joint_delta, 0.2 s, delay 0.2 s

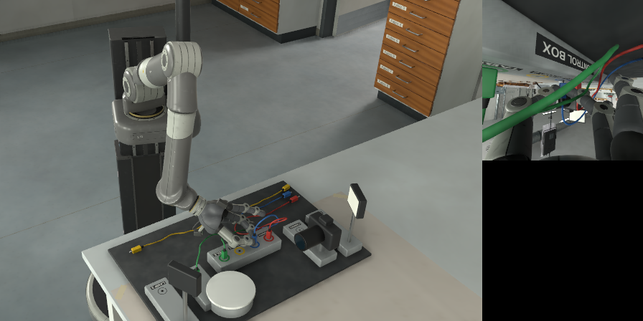R joints -16 50 -12 124 -40 -76 -57, 563 253 76, 36 79 -49, -91 42 0, 6, tips 0 -14 174, 30 94 177, 0 15 177, -30 95 177. Torso joints 890. Base. Camera 1839 -154 1285, -79 23 -57, 25 97 4

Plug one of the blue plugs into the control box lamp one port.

R500512503494505501495494t500534479i500499500m500448463r500499500 B500500500
